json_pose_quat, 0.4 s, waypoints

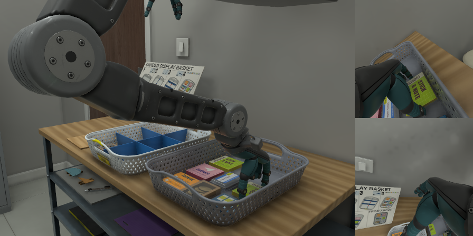R 543 -148 463, 9 2 -100, -54 -84 -7, 96, tips 15 -12 123, 21 106 124, 4 106 125, -13 107 122. L -9 15 18, 0 1 -100, -1 100 1, 49, tips 16 -4 125, 15 -92 126, 6 -44 69, -10 -40 61. Base. Camera -386 589 367, 73 -64 -25, -66 -75 0
{"right": {"position": [0.543, -0.148, 0.463], "rotation": [0.022, -0.957, 0.285, -0.041], "gripper": 0.096, "thumb": [0.015, -0.012, 0.123], "index": [0.021, 0.106, 0.124], "middle": [0.004, 0.106, 0.125], "ring": [-0.013, 0.107, 0.122]}, "left": {"position": [-0.009, 0.015, 0.018], "rotation": [0.000, 0.003, -1.000, -0.004], "gripper": 0.049, "thumb": [0.016, -0.004, 0.125], "index": [0.015, -0.092, 0.126], "middle": [0.006, -0.044, 0.069], "ring": [-0.010, -0.040, 0.061]}, "base": [0.000, 0.000, 0.000]}

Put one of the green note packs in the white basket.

{"left": {"position": [-0.009, 0.015, 0.037], "rotation": [0.000, 0.003, -1.000, -0.005], "gripper": 0.035, "thumb": [0.016, -0.018, 0.124], "index": [0.016, -0.077, 0.126], "middle": [0.006, -0.044, 0.064], "ring": [-0.010, -0.041, 0.058]}}
